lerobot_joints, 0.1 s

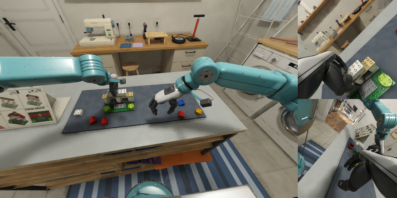R joints 91 51 -81 122 93 -58 -11, 412 -99 961, 0 0 -100, 18 98 0, 43, tips 15 18 124, 24 75 125, 6 75 125. L joints 111 33 -105 106 59 -69 81, 564 114 959, 0 0 -100, -100 1 0, 8, tips 18 -31 107, 18 -63 108, 7 -45 63. Torso joints 263. Base. Head -7 47. Camera 165 -9 1317, 68 -8 -73, -12 -99 0
{"right_j1.pos": 90.7, "right_j2.pos": 50.9, "right_j3.pos": -80.7, "right_j4.pos": 122.0, "right_j5.pos": 93.3, "right_j6.pos": -58.5, "right_j7.pos": -10.9, "right_grip.pos": 44, "right_thumb_x.pos": 15.0, "right_thumb_y.pos": 17.8, "right_thumb_z.pos": 123.8, "right_index_x.pos": 23.7, "right_index_y.pos": 75.4, "right_index_z.pos": 125.0, "right_middle_x.pos": 6.2, "right_middle_y.pos": 75.3, "right_middle_z.pos": 124.8, "left_j1.pos": 110.6, "left_j2.pos": 32.7, "left_j3.pos": -105.4, "left_j4.pos": 105.7, "left_j5.pos": 59.3, "left_j6.pos": -69.1, "left_j7.pos": 81.0, "left_grip.pos": 8, "left_thumb_x.pos": 17.6, "left_thumb_y.pos": -31.1, "left_thumb_z.pos": 106.7, "left_index_x.pos": 18.0, "left_index_y.pos": -62.6, "left_index_z.pos": 107.9, "left_middle_x.pos": 6.6, "left_middle_y.pos": -44.9, "left_middle_z.pos": 63.4, "t1.pos": 262.7, "forward.pos": 0.0, "left.pos": 0.0, "turn_left.pos": 0.0, "pan.pos": -6.9, "tilt.pos": 47.1}

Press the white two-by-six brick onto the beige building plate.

{"right_j1.pos": 90.7, "right_j2.pos": 50.9, "right_j3.pos": -80.7, "right_j4.pos": 122.0, "right_j5.pos": 93.3, "right_j6.pos": -58.5, "right_j7.pos": -10.9, "right_grip.pos": 44, "right_thumb_x.pos": 15.1, "right_thumb_y.pos": 17.7, "right_thumb_z.pos": 123.8, "right_index_x.pos": 23.6, "right_index_y.pos": 75.5, "right_index_z.pos": 125.0, "right_middle_x.pos": 6.2, "right_middle_y.pos": 76.1, "right_middle_z.pos": 124.9, "left_j1.pos": 110.4, "left_j2.pos": 32.6, "left_j3.pos": -105.5, "left_j4.pos": 105.9, "left_j5.pos": 58.9, "left_j6.pos": -69.1, "left_j7.pos": 81.2, "left_grip.pos": 0, "left_thumb_x.pos": 17.8, "left_thumb_y.pos": -35.7, "left_thumb_z.pos": 104.7, "left_index_x.pos": 18.8, "left_index_y.pos": -58.1, "left_index_z.pos": 105.8, "left_middle_x.pos": 6.6, "left_middle_y.pos": -44.8, "left_middle_z.pos": 63.5, "t1.pos": 262.7, "forward.pos": 0.0, "left.pos": 0.0, "turn_left.pos": 0.0, "pan.pos": -6.7, "tilt.pos": 47.1}
